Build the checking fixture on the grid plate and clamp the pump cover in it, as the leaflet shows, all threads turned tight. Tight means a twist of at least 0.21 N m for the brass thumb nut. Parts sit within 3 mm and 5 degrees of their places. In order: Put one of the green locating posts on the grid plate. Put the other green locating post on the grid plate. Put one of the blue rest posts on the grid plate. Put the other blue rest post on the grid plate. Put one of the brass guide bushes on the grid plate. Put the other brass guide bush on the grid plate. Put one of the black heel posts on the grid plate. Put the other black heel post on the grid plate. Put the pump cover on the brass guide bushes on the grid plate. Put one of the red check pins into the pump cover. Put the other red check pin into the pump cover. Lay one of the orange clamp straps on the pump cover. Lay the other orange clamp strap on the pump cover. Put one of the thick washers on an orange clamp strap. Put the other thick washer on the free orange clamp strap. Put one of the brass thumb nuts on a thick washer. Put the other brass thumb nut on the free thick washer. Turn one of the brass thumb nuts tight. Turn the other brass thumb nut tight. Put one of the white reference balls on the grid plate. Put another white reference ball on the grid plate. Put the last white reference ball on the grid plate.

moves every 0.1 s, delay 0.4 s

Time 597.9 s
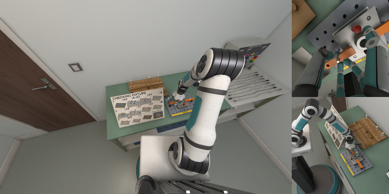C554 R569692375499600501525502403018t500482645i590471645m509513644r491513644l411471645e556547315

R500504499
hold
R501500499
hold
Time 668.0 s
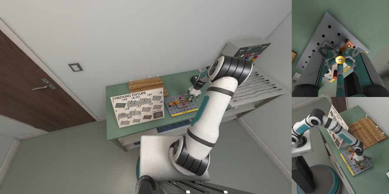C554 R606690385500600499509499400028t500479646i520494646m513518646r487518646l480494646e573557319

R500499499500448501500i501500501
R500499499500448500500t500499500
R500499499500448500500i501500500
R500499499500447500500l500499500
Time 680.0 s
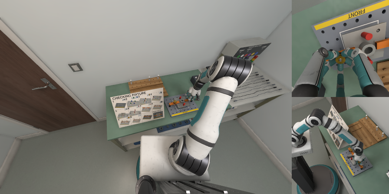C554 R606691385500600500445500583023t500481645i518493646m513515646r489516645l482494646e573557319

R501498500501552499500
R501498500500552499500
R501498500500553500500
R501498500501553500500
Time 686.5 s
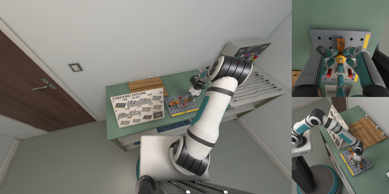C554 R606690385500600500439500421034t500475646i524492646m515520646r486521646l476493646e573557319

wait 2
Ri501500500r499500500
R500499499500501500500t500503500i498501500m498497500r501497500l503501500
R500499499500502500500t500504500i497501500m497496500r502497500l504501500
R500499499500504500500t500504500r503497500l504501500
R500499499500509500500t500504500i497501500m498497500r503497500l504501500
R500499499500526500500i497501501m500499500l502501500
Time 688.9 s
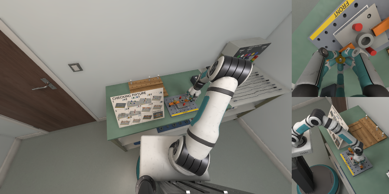C554 R606691385500600500479500598022t500481646i518493645m512515646r489516645l482494645e573557319

R500498499501552500500
R500498499501552500500
R500498500500552500500i487505493m487487490l517505490
R500498500500552500500
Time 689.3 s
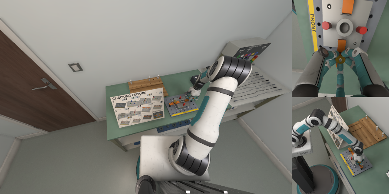C554 R606691385500600500554500584022t500481646i518493645m512515646r489515645l482494645e573557319

R500498499500553500500
R500498499500553500500
R500498499500552500500
R500498499500552499500
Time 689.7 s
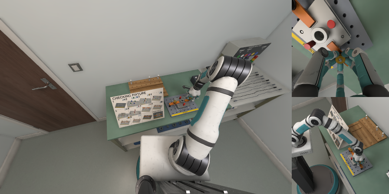C554 R606691385500600500598500520022t500481645i518493645m512515646r489515645l482494645e573557319

R500498499500552499500
R500498499501552500500
R500498499501553500500
R500498499500553500500
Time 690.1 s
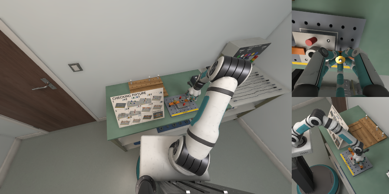C554 R606691385500600499577500437022t500481645i518494645m512515646r489515645l482494645e573557319

R500498499500539500500
R500498499500517499500
Rt500510495i491504495m488489492r509489493l515504492
R500498499500500500500t500508496i494503497m490492494r507492495l512503494
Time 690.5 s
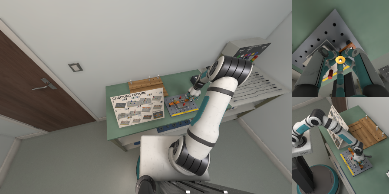C554 R606691385500600500509500400022t500481645i518494645m512515646r489515645l482494645e573557319

hold
Rm489491493r507491494
hold
hold
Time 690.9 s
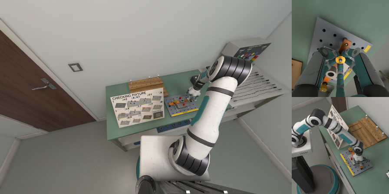C554 R606691385501600500475500403023t500481645i518494645m512515646r489516645l482494645e573557319

R500498499
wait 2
R500497499500499500500t500506497i495501498m493493496r506494496l509503496
R500497499500498500500t500502499i499500499m498498499r502498499l503501499
R500498499500496500500t500499500i501500500m500501500r500501500l499500500
R500498499500491500500
R500498499500474500500t500499500i501500500m500500499r500500499
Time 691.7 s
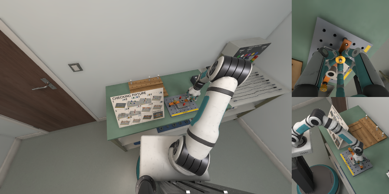C554 R606691385500600500475500403023t500481646i519494645m512516646r488516646l482494646e573557319

R500499499500457500500m501500499r500500499l499500499
R500499499500449500500t500498500i502499500m502501500r499502500l498500500
R500499499500448500500m502502500r499502500l498500500
R500499499500448500500i501500500m501501500l499500500
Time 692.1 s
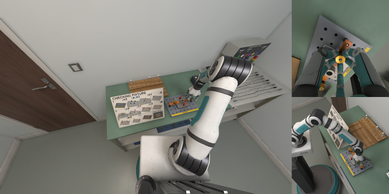C554 R606691385500600500487500401027t500479646i520494646m512517647r487517646l480493646e573557319

R500500499500448501500t500499500i501500500m501502500l498499500
R500500499500448501500t500498500
R500499499500448500500i502499501r499501501
R500499499500447500500
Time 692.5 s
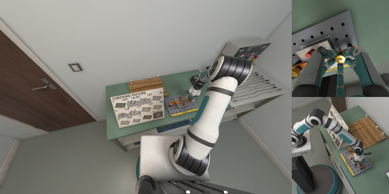C554 R606691385501600500559499419030t500477646i522493645m514519646r486519646l478493646e573557319

R500499499500447500500
R500499499500448500500l499500500
R500499499500448500500
R499499499500448500500
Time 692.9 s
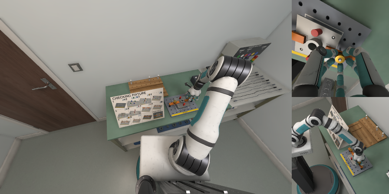C554 R606691385500600500597500475033t500476646i522493646m515520646r486519646l477492646e573557319

R500499499500448501500
R500499499500448501500
R500499499500448500500
R500499499500448500500
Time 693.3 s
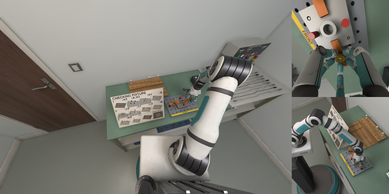C554 R606691385501600500580500560034t500475646i524492646m515520646r485520647l476492646e573557319

R500499499500447500500
R500499499500447500500
R499499499500448500500
R499499499500448500500
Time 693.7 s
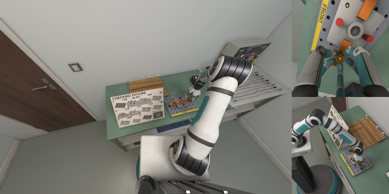C554 R606691385500600500514500599034t500475646i524492646m515520646r485520647l476492646e573557319

R500499499500448500500
R500499499500448500500
R500499499500448500500
R500499499500448500500
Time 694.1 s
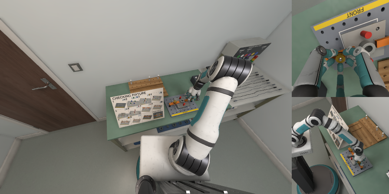C554 R606691385500600500440500580034t500475646i524492646m515520646r485520647l476492646e573557319

R500499499500448500500
R500499499500447500500
R500499499500447500500
R500499499500448500500
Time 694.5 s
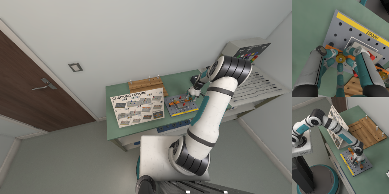C554 R606691385500600500401500513034t500475646i524492646m515520646r485520647l476492646e573557319

R500499499500462500500
R500499499500483500500
hold
hold
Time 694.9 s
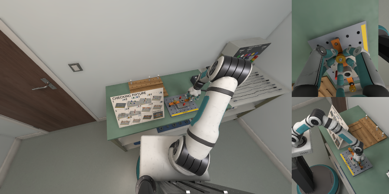C554 R606691385500600500421500439034t500475646i524492646m515520646r485520647l476492646e573557319

Rt500501500i499500500m499499500r501498500l501501500
R499499499500502501500t500504500i496501500m497497500r503496500l504501500
R499499499500505500500
R500500499501510500500t500504501i496502500m498496500l504501500
R500499499501526500500t500501500i498501499m499498499r502498499l502501499
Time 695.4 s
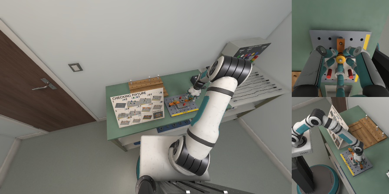C554 R606691385501600499438500421034t500475646i524492646m515520646r485520647l476492646e573557319

R500499499500543500500t500504497i493502496m496494496r505493495l507502496
R500500499500550500500t500507495i488504493m492490493r508488492l511504493
R500499499500552500500t500510494i485505491m490488491r509485490l515505492
R500498499500552500500t500511494i484506491m489487491r510484490l515505491
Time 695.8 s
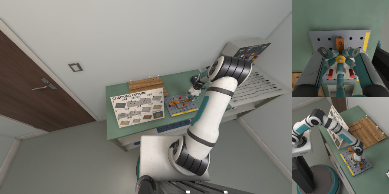C554 R606691385500600500434500425027t500479646i521493647m513518646r487517647l479493646e573557319

R500498499500552500500
R500498499500552499500m489488492
R500498499500553499500l515505492
R500498499500553500500r509484490
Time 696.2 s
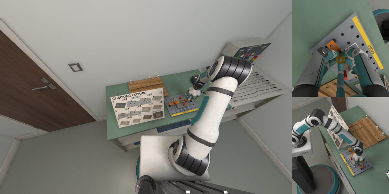C554 R606691385500600500401500488023t500480645i518493645m512515645r489516646l481494645e573557319

R501498499500552500500
R501498499500552500500
R500498499500552500500
R500498499500552500500
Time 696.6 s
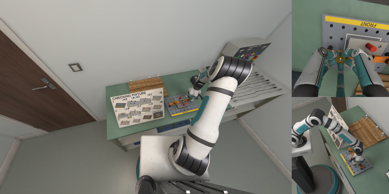C554 R606691385500600500421501562022t500481645i518494645m512515645r489516646l482494645e573557319

R500498499500553499500
R500498499500553499500
R500498499500552500500
R500498499501552500500i485506491m489489491r508483490
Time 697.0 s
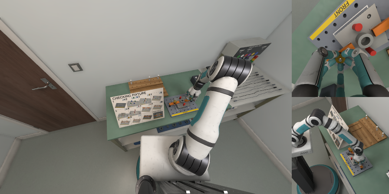C554 R606691385500600500479500598022t500481645i518494645m512515645r489516646l482494645e573557319

R500498499500552500500
R500498499500552500500
R500498499500553500500
R500498499500553500500t500506497i491504495m493494495r505488493l510503494
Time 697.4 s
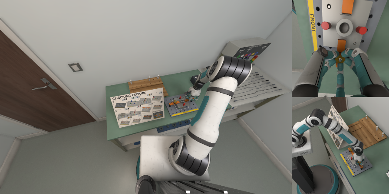C554 R606691385500600500554500584022t500481645i518494645m511515645r489516646l482494645e573557319

R500498499500552500500
R500498499500552499500i491505495m492494495
R500498499500553499500t500508496i489507494m490493494r506486492l513502494
R500498499501553500500t500510495i487509492m487491492r507484491l516502492
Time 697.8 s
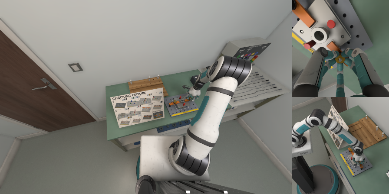C554 R606691385500600500599500511022t500481645i518494645m511515645r489515646l481494645e573557319

R500498499501553500500t500511495i487511492m486491492r506482490l517500492
R499499499500553500500t500511494m487492492r504481490l518496491
R499499500500543500500i488512492r503481490l519494491
R500499499500480500500i489513492m486493492r502480490l519493491
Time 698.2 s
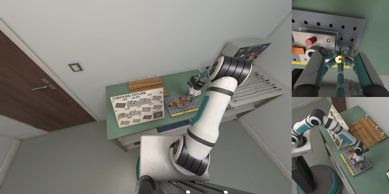C554 R606691385500600499578499437023t500480645i517491645m513514645r490516646l481496645e573557319

Ri489514492m485494492l520492491
hold
Ri488509492m490492493l519497490
hold
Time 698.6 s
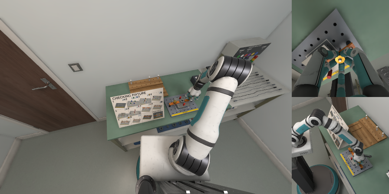C554 R606691385500600500517500401022t500480645i516491645m513513645r492517645l480499645e573557320

R499499499500512500500i488505493m492491494r507483490
R499499499500532500500
R499499499500545500500
R499499500500550500500t500512494m490493494l521496490
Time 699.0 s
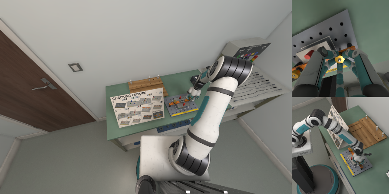C554 R606691385500600500547500412022t500480645i517497645m508515644r487514646l480493646e573557319

R499499499500540500500i489510493m487495494r501479490l521500489
R499499499500520499500r499477490l520503489
Rr498476489
R499499499500502500500i491510493l517507489
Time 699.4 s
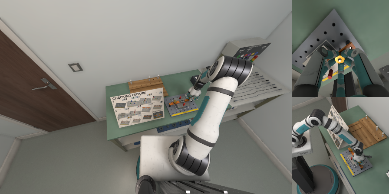C554 R606691385500600500510500400022t500480645i517493645m512513645r492517645l481493645e574557319

hold
Rt500505497i495505497m494497497r501488495l509504495
Rt500499500i500500501m500499500r501500500l500499500
Ri501500500m500501500r500501500
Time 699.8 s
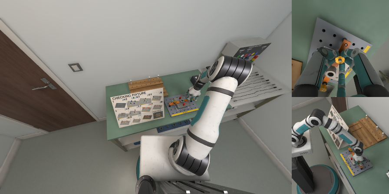C554 R606691385500600500475500403022t500481645i516493645m513513645r493518646l483489645e573557319

Rr499500500l500499500
Rt500499500i501501499m499502500r498500500l499500500
Rl499500500
Rt500495500i505499500m502505500r496503500l495499500
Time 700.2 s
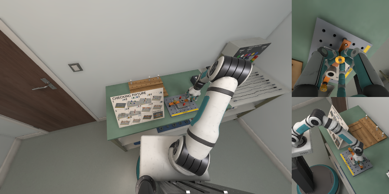C554 R606691385500600500474500403024t500480645i517492645m514513645r493519646l483489645e573557319

Rt500493501i509499501m503508500r493504500l493501501
Ri509499501m503508501r493503500l493502501
Ri506500501m501505501r494502501
Ri502500501l497502501
hold
Rt500499500r499500500
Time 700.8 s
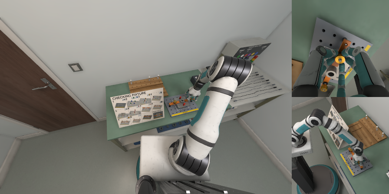C554 R606691385500600500473500404031t500476645i520491645m515516645r490521646l479488645e573557319

hold
R500494499m500501500
R499486499
R491481496500497500500
R477481493500494500500
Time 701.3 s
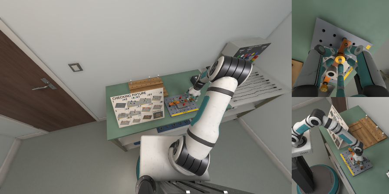C554 R606691385500600500473500404041t500472646i527491647m517523646r483524647l473491647e573557319

R464484490500491500500
R456489488500488500500
R453494487500486500500
R452497487500486501500
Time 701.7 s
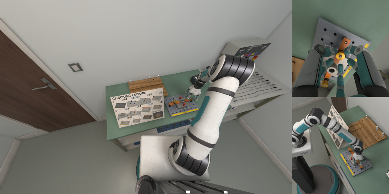C554 R604686384500600500475500403042t500471646i527491647m517523646r483524647l473491647e572554317

R454499487500487501500
R459501489500489500500
R469504491500492500500
R481507494500495501500
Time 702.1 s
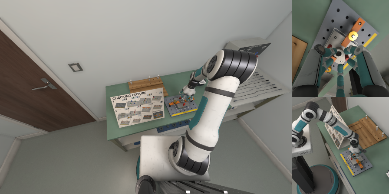C554 R587682380501600500492500400042t500471646i527491647m517523646r483524647l473491647e562547312

R491506496
hold
R500500499
hold
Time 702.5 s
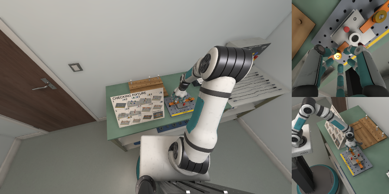C554 R569682376501600500509500400042t500471646i527491647m517524646r483524647l473491647e555543310

hold
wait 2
R501500499
hold
R501500500
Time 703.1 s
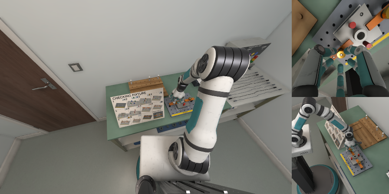C554 R567684375500600500510500401042t500471646i527491647m517524646r483524647l473491647e554544311

hold
hold
R502506498t500501500i498501500m500499500r501498500l501501500
R503513498500499500500t500502499i496502498m498497499r502496498l505502498
R502513498t500510496i485505493m491488494r509487493l516505493
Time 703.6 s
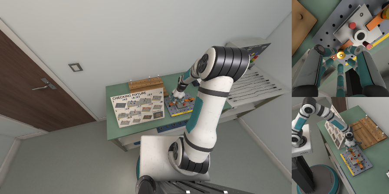C554 R567685375500600500510500401042t500471646i527491647m517524646r483524647l473491647e554544311

R501509499t500501500i500500501m499499500r500499500l501500500
Rt500505498i492503497m495494497r505493497l508502497
R501501499t500496502i507498503m504505503r496506503l493498503
Rt500497502i505498502r497505502
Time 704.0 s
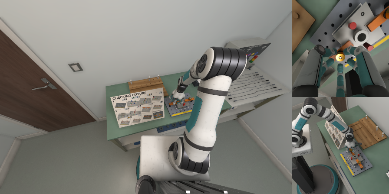C554 R567688375500600500511500401038t500472646i525492646m516522646r484521646l476492646e555545313

Ri507498503r496506503l493498503
Rt500497501i505498501m503504501r497504501l495499501
R500499499500499500500t500497500l497499500
R500499499500498500500
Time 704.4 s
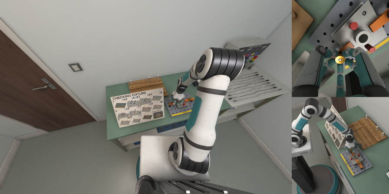C554 R567690375500600500511500401028t500477644i520494644m512517644r487517644l480493645e555547314

R500499499500496500500
R501499499500491500500
R501499499500475500500
R500499499500458500500
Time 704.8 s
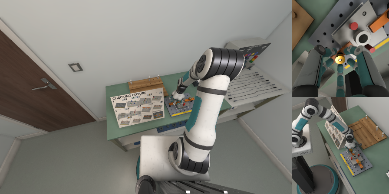C554 R567690375500600500512500401041t500472647i527491647m517523646r483523646l473491647e555547314

R500500499500450500500
R500500499500449500500
R501499499500449500500
R501499499500449500500
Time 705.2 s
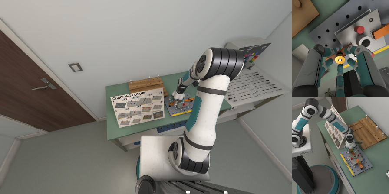C554 R568690375500600500539500408043t500470646i528491647m517524646r483524646l472491647e555547314

R501499499500449501500
R500499499500448501500
R500499499500449500500
R500499499500449500500
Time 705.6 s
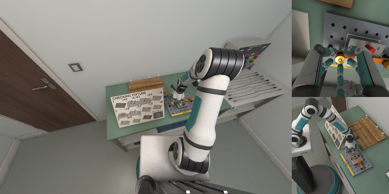C554 R568690375501600500592499461043t500470646i528491647m517524646r483524646l472491647e555547314

R501499499500449500500
R501499499500449500500
R500500499500449500500
R500500499500449500500
